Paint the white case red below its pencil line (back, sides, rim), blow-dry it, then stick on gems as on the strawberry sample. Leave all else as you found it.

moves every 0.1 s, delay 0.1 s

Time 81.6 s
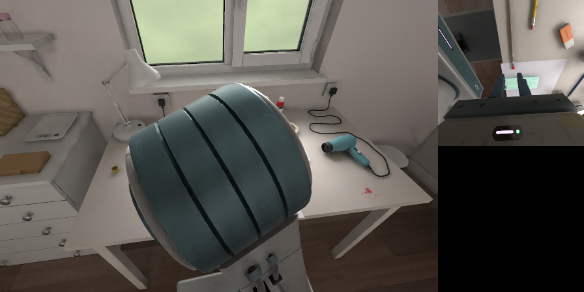C543 R503645336525597503485500599026e500526272 E489542

hold
hold
hold
hold
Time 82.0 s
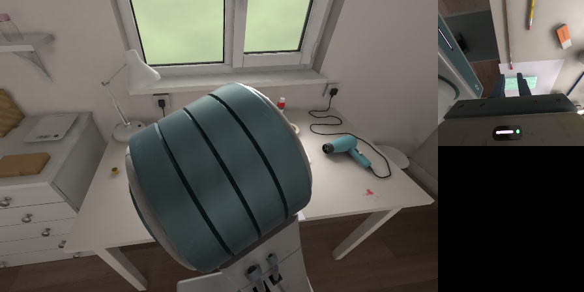C543 R503645336525597504485500599026e500526273 E489542

R497503499501500497500
R493507499501500493497
R487512498502500488500
R484516497502500484500
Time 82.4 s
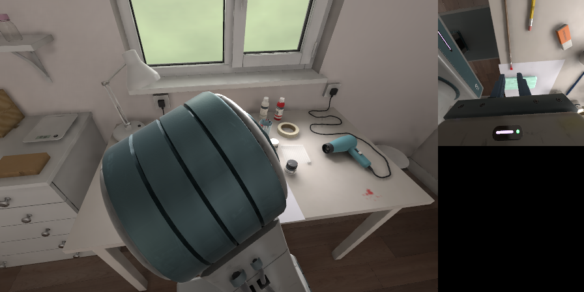C543 R502647336530595504485500599023e494528272 E489542

R483518496503500482497
R482519496503500481495
R481518496503500482500
R482518497503500483500
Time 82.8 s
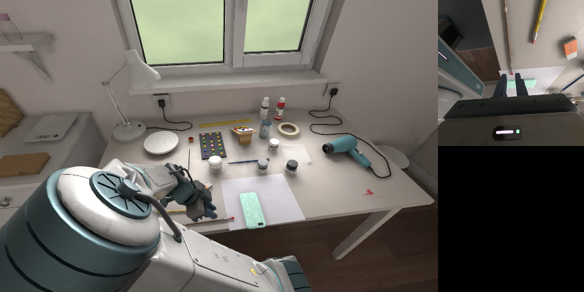C543 R494655334555583508485500599018e464548264 E489542

R486519497502500486500
R490520498502500490500
R495517499501500495500
R498513500
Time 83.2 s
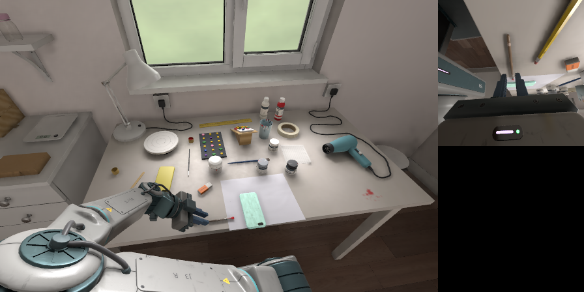C543 R489662333569572511485500599018e453561262 E489542

R500508500
R500504500
hold
hold
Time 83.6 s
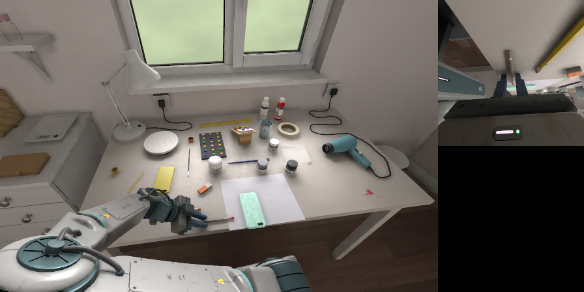C543 R488665333570570511485499599018e451564262 E489542

hold
R500501500
R501500500
R501500500499500500491
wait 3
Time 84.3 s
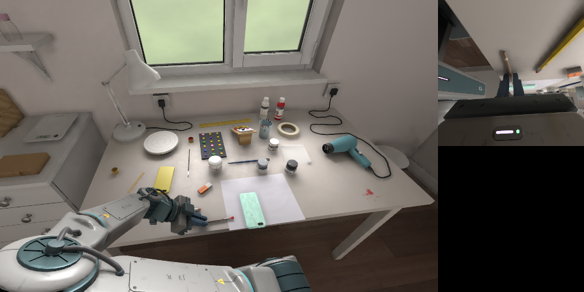C543 R488665333570570510485500599008e451564262 E489542

R500500500500500501492
hold
hold
hold
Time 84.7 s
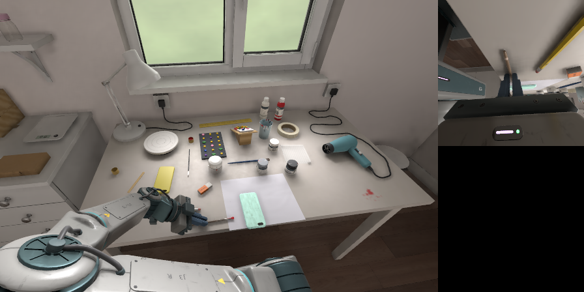C543 R488665333570571510485500599005e451564262 E489542

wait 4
R500495501
R500489503500500501500
R498481511500500505500
R496476521499502510500
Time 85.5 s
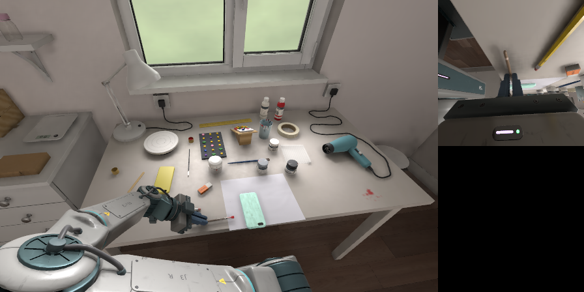C543 R488663333569571510485500599005e452562262 E489542

R493473533498503516500
R490473541497504521500
R489472545497504523500
R489472547498504523500
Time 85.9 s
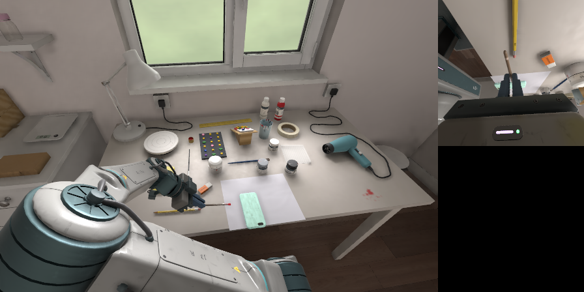C543 R485652346553585506489500599005e463549273 E489542

R489471547499504523500
R489471546499504523500
R489470546499504523500
R488470547499503523500
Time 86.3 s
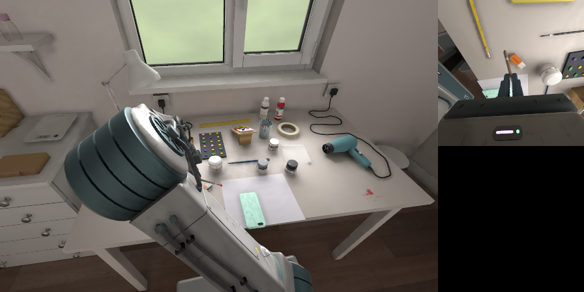C543 R481640365523597501495500600005e478539289 E489542

R488471547500504524500
R488473548500504524500
R487481550500504525500
R487491553501504526500
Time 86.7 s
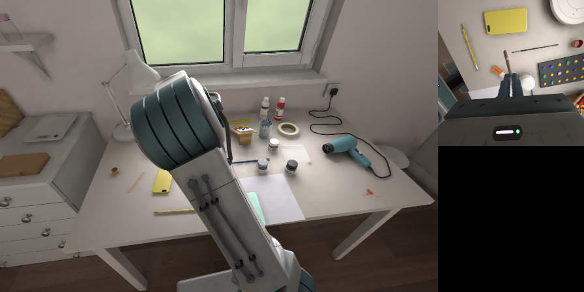C543 R475627388485599500501500600005e490538308 E489542

R487501554501505527500
R487507554501505527500e513525549
R487510554502505527500e514530549
R488510552503505525500
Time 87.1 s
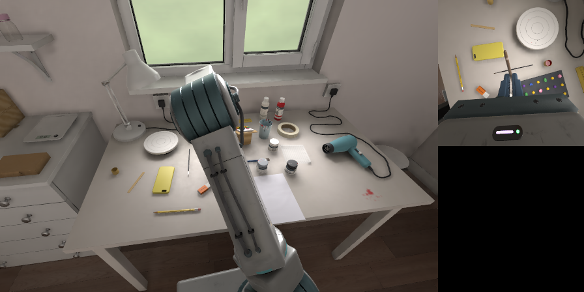C543 R471626407454589503507500600005e495545323 E489542

R491508542502504520500
R493506529501503514500
R495504514501502508500
hold
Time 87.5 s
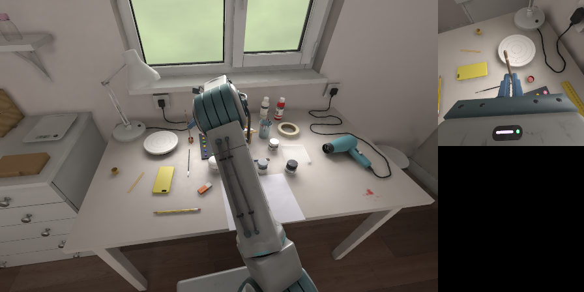C543 R467629425431572508512500599005e501556338 E489542

hold
hold
hold
hold
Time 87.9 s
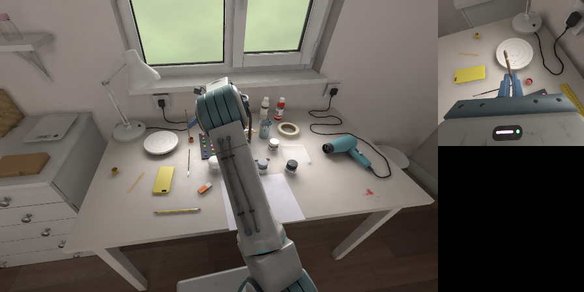C543 R467629426429570509513500599005e501556339 E489542

hold
hold
R500501499
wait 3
R499501506
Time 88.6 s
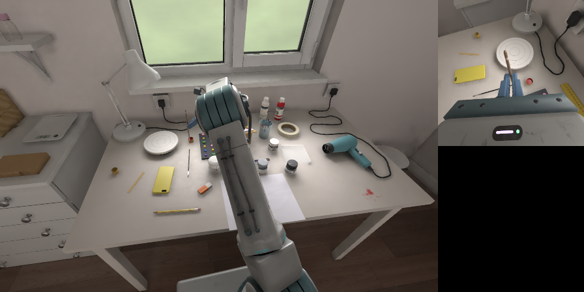C543 R466630426429570509513500599005e501556339 E489542

R499501512
R499502521
R498502527
R498505529
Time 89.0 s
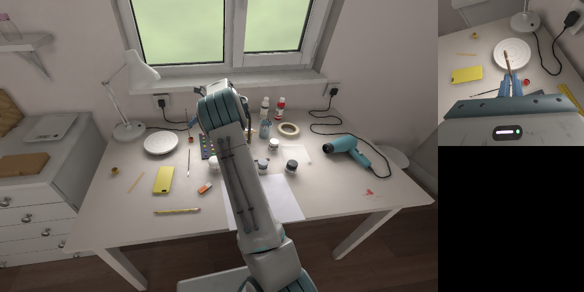C543 R466630430429570509512500599005e502560342 E489542

R498507527
R499507518
R499509509
R500509502
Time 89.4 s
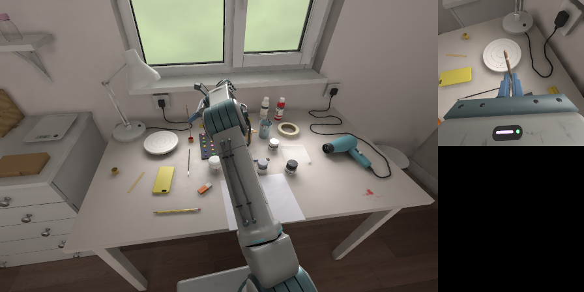C543 R465633441429570509512500599005e504572350 E489542

R500510500
R500509500
R500508500
R500505500
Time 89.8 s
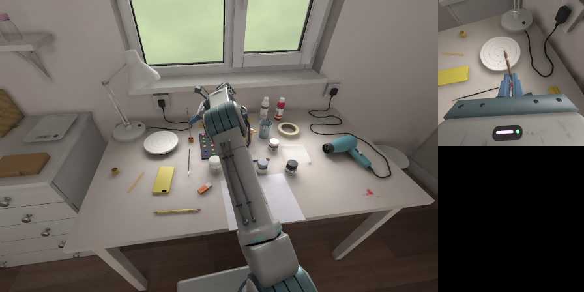C543 R465637442429570509513500599005e504573351 E489542

hold
R500500500
hold
hold
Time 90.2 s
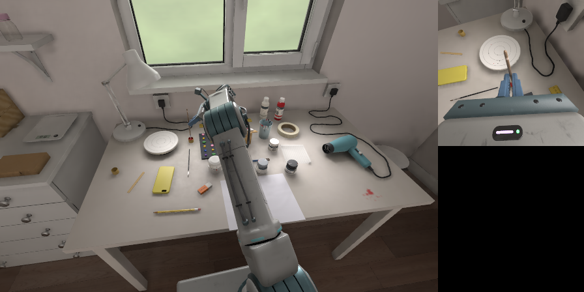C543 R465638442429570509513500599005e504573351 E489542

hold
R501499500
hold
hold
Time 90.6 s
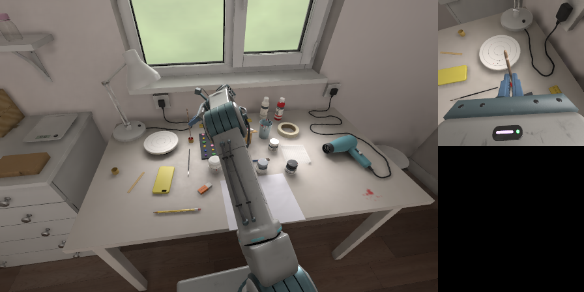C543 R465638442429570509513500599005e504573351 E489542

hold
hold
R500502500
R500505500
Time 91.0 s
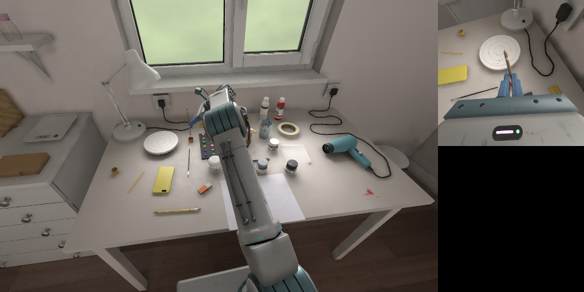C543 R465638442429570509513500599005e504573351 E489542

R500507500
R500506500
hold
hold
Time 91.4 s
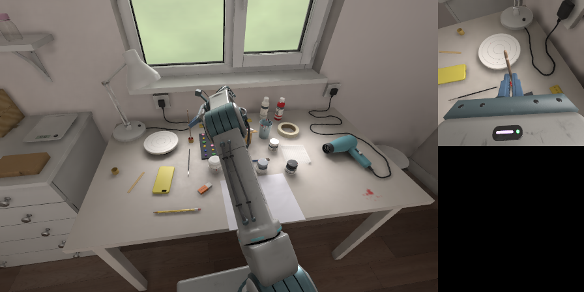C543 R465640442429570509512500599005e504574352 E489542

hold
hold
R500501500
hold
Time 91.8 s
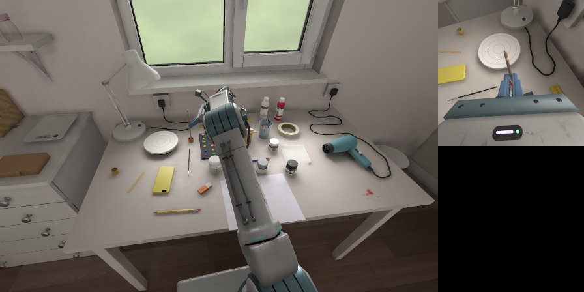C543 R465640442429570509513500599005e504574352 E489542

R500502500
R500503500
hold
hold
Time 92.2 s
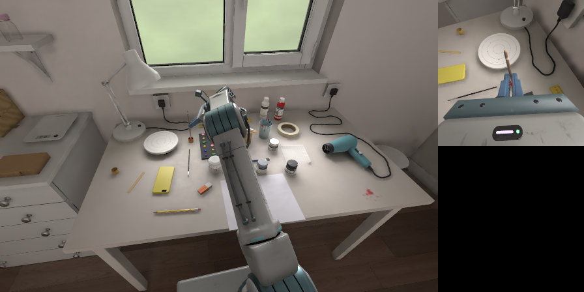C543 R465641442429570509513499599005e504574352 E489542

R500499500
R500494500e497499499
R500485499e497495497
R501478497e499490495
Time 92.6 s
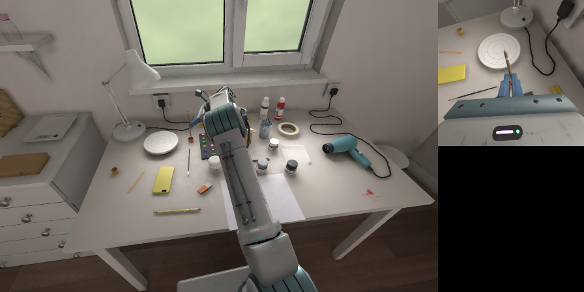C543 R465640442429570509513500599005e504574352 E489542

R508477490500499500500
R514480482500498500500
R521484471500497501500
R527488464500497501500
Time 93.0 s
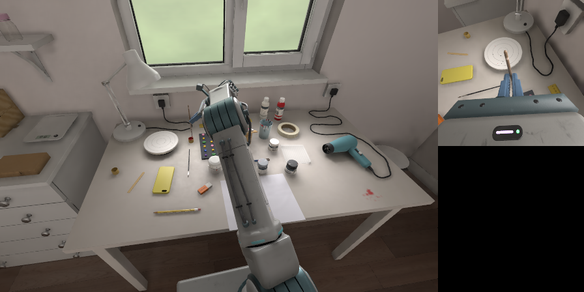C543 R469630436429570508511499599005e505564346 E489542

R530490460499497500500
R530490460499496500500
R530490460500496500500e508474478
R530491460500496500500
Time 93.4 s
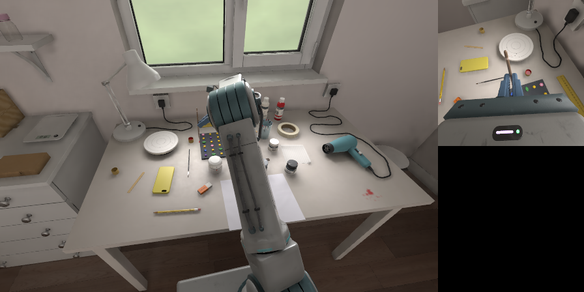C543 R480627422428569505507500600005e508553338 E489542

R530491460500496500500
R531492460499496500500
R533494459499496500500
R533497457499496500500
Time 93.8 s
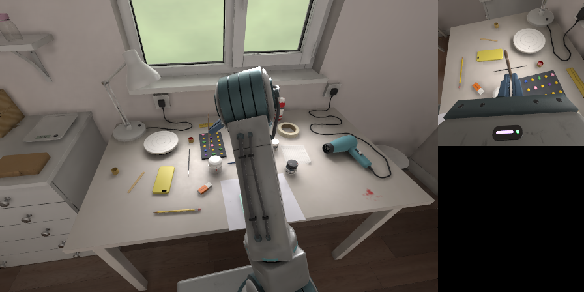C543 R494622403427569501502500600005e514541326 E489542

R533500457500496500500
R533503457500496500500
R533507458499497500500e511490487
R532511460499497500500
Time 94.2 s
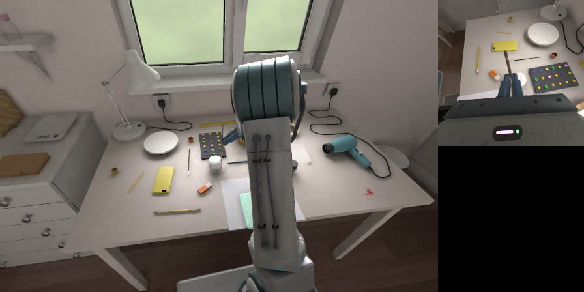C543 R508623385427569498497499600005e520535318 E489542

R530513461500496500500
R531513461500496500500
R531512461500497501500
R530513461499497501500
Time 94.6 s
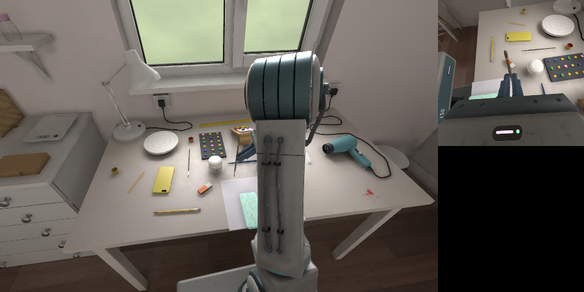C543 R519627371427568495493499600005e524533316 E489542

R530513461499496500500
R528512463500496500500
R522509471500497500500
R515506480
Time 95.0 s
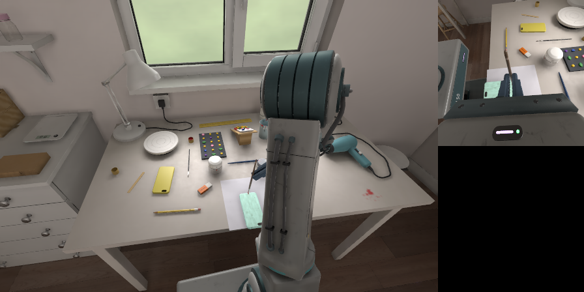C543 R531633355427567492488499599005e530532315 E489542

R508503490
R503501497
hold
hold
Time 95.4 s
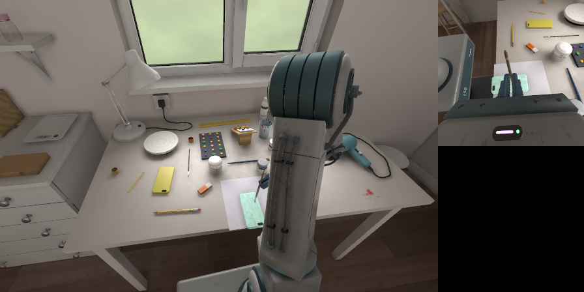C543 R535634349427567490487500599005e531532315 E489542

hold
hold
hold
R502505500
